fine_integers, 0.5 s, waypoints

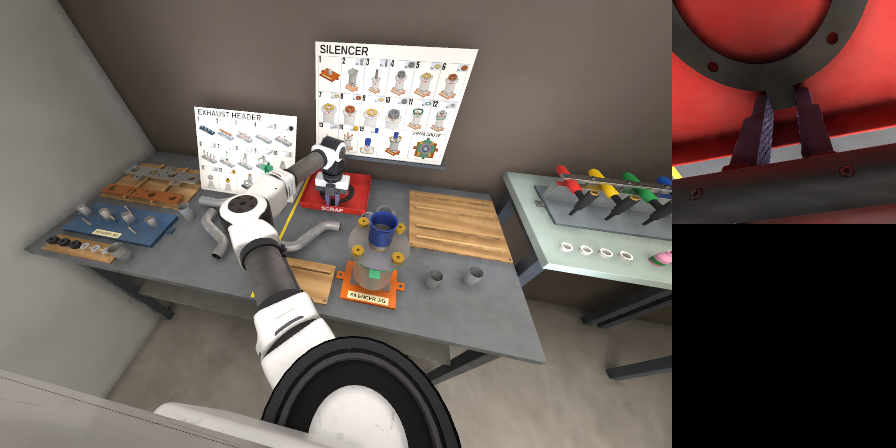R 855 151 18, 0 1 -100, 0 -100 -1, 21. Base. Head 11 49. Camera 247 16 610, 65 13 -75, 20 -98 0
85539,15121,1807,-31314,-53,-12,2066,0,0,0,1994,8477

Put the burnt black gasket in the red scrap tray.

85549,15124,1899,-31401,-52,-36,3853,4,-12,-1,1980,8477
